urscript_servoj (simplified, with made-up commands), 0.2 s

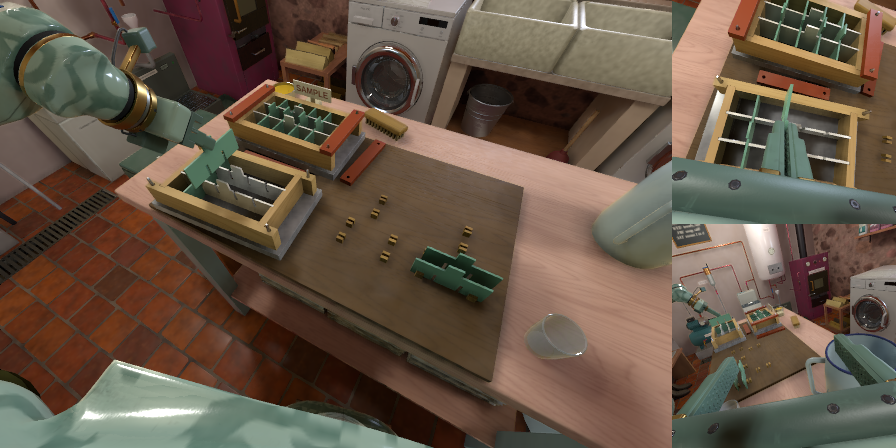R joints 17 51 46 90 -100 117 -90, 422 -484 275, 58 80 -13, 81 -59 0, 110. L joints 88 81 -73 129 -132 80 17, 486 325 167, 57 -12 -82, -20 -98 1, 2. Torso joints 295. Base. Camera 155 16 461, 58 13 -81, 22 -97 0
right: servoj([0.2889, 0.8871, 0.7981, 1.5642, -1.7412, 2.0437, -1.5649])
right: rq_move(0)
left: servoj([1.5359, 1.4050, -1.2793, 2.2498, -2.3054, 1.3911, 0.3027])
left: rq_move(249)
set_torso([0.295])
set_base([0.000, 0.000, 0.0000])

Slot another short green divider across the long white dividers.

left: servoj([1.5273, 1.4061, -1.2831, 2.2499, -2.3143, 1.3826, 0.3108])
left: rq_move(254)
set_base([0.000, 0.000, -0.0005])
